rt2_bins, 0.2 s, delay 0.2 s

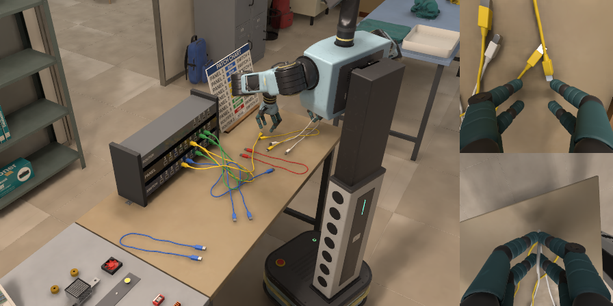R 324 -240 57, 0 0 -100, -100 -3 0, 0, tips 19 -3 131, 19 8 132, -19 5 131, -19 -4 131. L 429 -22 45, 0 1 -100, 95 32 0, 38, tips 19 27 131, 19 -27 131, -19 -27 131, -19 26 131. Base. Camera -889 1259 1219, 63 -50 -59, -62 -78 0

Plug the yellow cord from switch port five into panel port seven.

0 128 128 128 128 128 128 255 128 128 128 128 128 128 128 128 128 128 128 128 126 147 128 128 129 160 215 128 124 127 128 133 126 128 132 126 128 123 126 128 128 128
